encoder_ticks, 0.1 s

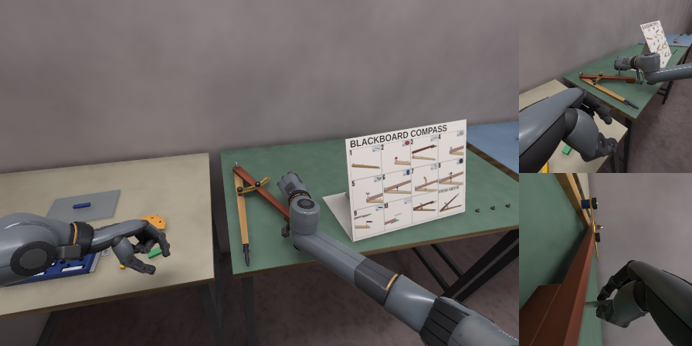R joints 22 33 -39 79 -39 -40 40, 709 -248 44, 58 -55 -60, 81 47 35, 0, tips 16 36 124, 24 56 125, 6 44 74, -13 40 66. L joints 81 97 -99 135 107 -19 18, 450 150 143, -25 -44 -86, -87 50 0, 12, tips 17 -26 124, 25 -66 125, 6 -44 75, -13 -40 66. Torso joints 646. Base. Head -10 39. Camera 134 -15 611, 76 -14 -64, -18 -98 0
2300,2422,1603,2951,1609,1593,2504,0,16,36,124,24,56,125,6,44,74,-13,40,66,2971,3146,919,3587,3265,1826,2247,12,17,-26,124,25,-66,125,6,-44,75,-13,-40,66,646,0,0,2048,1929,2497

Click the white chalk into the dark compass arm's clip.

2300,2422,1603,2953,1611,1592,2503,0,17,45,122,23,48,123,6,44,72,-13,40,63,2971,3146,919,3588,3265,1826,2247,12,17,-27,124,25,-67,125,6,-44,75,-13,-40,66,646,0,0,2048,1930,2498
